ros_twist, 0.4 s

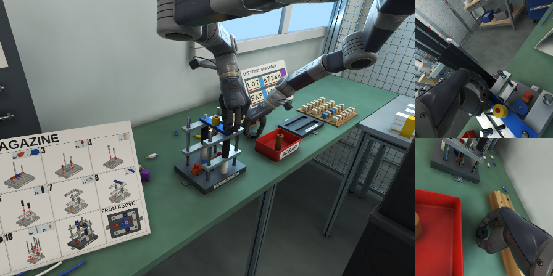R 494 -286 15, 0 0 -100, 53 85 0, 23, tips 14 28 124, 24 66 125, 6 65 125, -10 43 56, -22 42 50. L 383 -2 200, 0 0 -100, 92 -39 0, 25, tips 16 -27 124, 24 -67 125, 6 -67 125, -10 -42 56, -22 -41 51. Base. Camera -126 557 608, 62 -59 -52, -66 -75 5

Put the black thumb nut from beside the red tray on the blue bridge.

right_twist: {linear: {x: 0.000, y: 0.000, z: 0.000}, angular: {x: 0.00, y: 0.00, z: 0.00}}
right_gripper: {position: 0.007}
right_thumb: {thumb_x: 0.004, thumb_y: -0.001, thumb_z: 0.000}
right_index: {index_x: 0.000, index_y: 0.000, index_z: 0.000}
right_middle: {middle_x: 0.000, middle_y: 0.000, middle_z: 0.000}
right_ring: {ring_x: 0.000, ring_y: 0.000, ring_z: 0.000}
right_little: {little_x: 0.000, little_y: 0.000, little_z: 0.000}
left_twist: {linear: {x: 0.000, y: 0.001, z: 0.000}, angular: {x: 0.00, y: 0.00, z: -0.01}}
left_gripper: {position: 0.034}
left_thumb: {thumb_x: 0.000, thumb_y: 0.013, thumb_z: 0.001}
left_index: {index_x: 0.001, index_y: -0.013, index_z: 0.000}
left_middle: {middle_x: 0.000, middle_y: -0.012, middle_z: 0.000}
left_ring: {ring_x: 0.000, ring_y: 0.000, ring_z: 0.000}
left_little: {little_x: 0.000, little_y: 0.000, little_z: 0.000}
cmd_vel: {linear: {x: 0.000, y: 0.000}, angular: {z: 0.000}}
